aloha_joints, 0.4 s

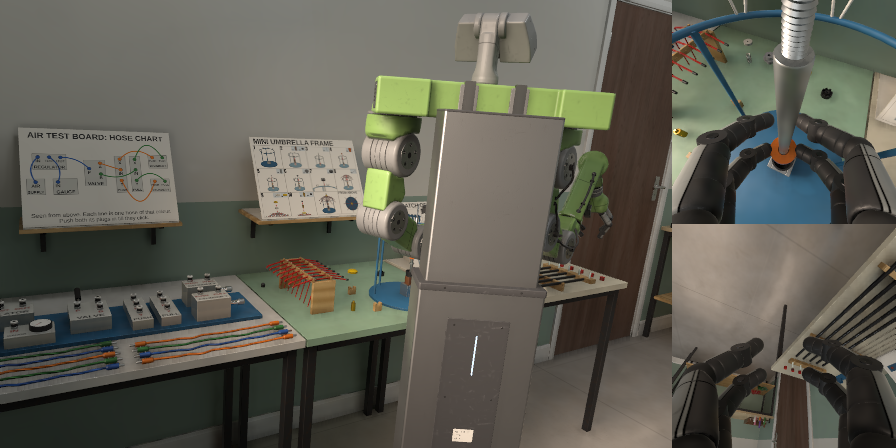R joints 43 -6 62 87 116 154 14, 429 -519 303, 35 -31 -88, 53 84 -9, 39, tips 18 -28 147, 18 27 146, -18 27 146, -18 -27 146. L joints -42 -4 54 59 79 136 -61, 519 47 184, 44 59 -68, 80 -60 0, 20, tips 19 18 146, 18 -18 146, -18 -19 147, -18 19 147. Torso joints 670. Base. Camera -1236 337 639, 98 -1 -22, 0 -100 7
[-0.739, -0.065, 0.942, 1.030, 1.381, 2.369, -1.072, 0.16, 0.019, 0.018, 0.146, 0.018, -0.018, 0.146, -0.018, -0.019, 0.147, -0.018, 0.019, 0.147, 0.751, -0.109, 1.089, 1.513, 2.021, 2.680, 0.236, 0.31, 0.018, -0.028, 0.147, 0.018, 0.027, 0.146, -0.018, 0.027, 0.146, -0.018, -0.027, 0.146, 0.670, 0.000, 0.000, 0.000]

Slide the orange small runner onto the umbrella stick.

[-0.739, -0.066, 0.942, 1.030, 1.381, 2.369, -1.073, 0.33, 0.019, 0.028, 0.146, 0.018, -0.029, 0.146, -0.018, -0.005, 0.138, -0.018, 0.005, 0.138, 0.751, -0.109, 1.089, 1.513, 2.021, 2.680, 0.236, 0.31, 0.018, -0.028, 0.147, 0.018, 0.028, 0.147, -0.018, 0.028, 0.147, -0.018, -0.028, 0.147, 0.670, 0.000, 0.000, 0.000]
